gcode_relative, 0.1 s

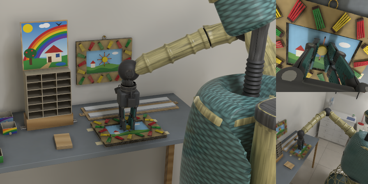R 738 -22 809, -1 0 -100, -18 -98 0, 22. Base. Camera -745 789 1641, 80 -46 -38, -49 -87 4

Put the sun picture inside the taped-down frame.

G91 G1 X0.0 Y0.0 Z0.0 A0.0 B0.0 C0.0 S38.4
